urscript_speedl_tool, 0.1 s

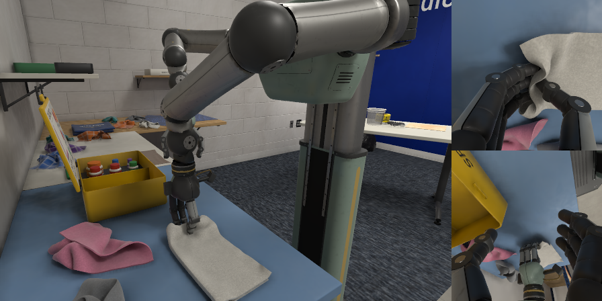R -143 247 820, 3 98 -21, 99 0 16, 89, tips 0 -54 145, 23 53 147, 0 53 147, -23 53 147. L -104 383 605, 1 100 -1, 55 -2 -84, 5, tips 0 22 144, 23 6 144, 0 0 146, -23 7 143. Base. Camera 412, 0 28 96, 100 -1 0

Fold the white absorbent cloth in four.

speedl(in_tool([0.000, 0.000, 0.000, 0.00, 0.00, 0.00]), a=5) # right
rq_move(74) # right
set_thumb([0.000, 0.000, 0.000]) # right
set_index([0.000, 0.000, 0.000]) # right
set_middle([0.000, 0.000, 0.000]) # right
set_ring([0.000, 0.000, 0.000]) # right
speedl(in_tool([0.004, 0.020, -0.086, 0.14, 0.02, -0.01]), a=5) # left
rq_move(255) # left
set_thumb([0.000, 0.000, 0.000]) # left
set_index([0.000, 0.000, 0.000]) # left
set_middle([0.000, 0.000, 0.000]) # left
set_ring([0.000, 0.000, 0.000]) # left
set_base([0.000, 0.000, 0.00])
